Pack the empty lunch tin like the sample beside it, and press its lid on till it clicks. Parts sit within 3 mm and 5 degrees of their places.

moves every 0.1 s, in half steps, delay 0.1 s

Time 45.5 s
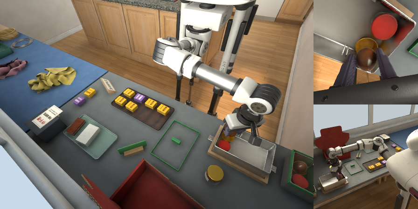C549 R566638328499599514401501486038e503578384

R500524503
R499514501
hold
R500500500
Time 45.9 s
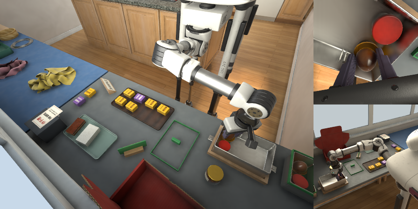C549 R566643328499599514401501486038e503580384

hold
hold
R500504500
R500508500
R500512500
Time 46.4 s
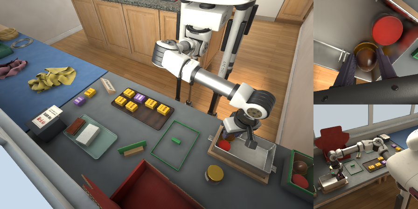C549 R566644328499599514401501486038e502581384

R500510500
R500506500
R500502500501500501505
hold
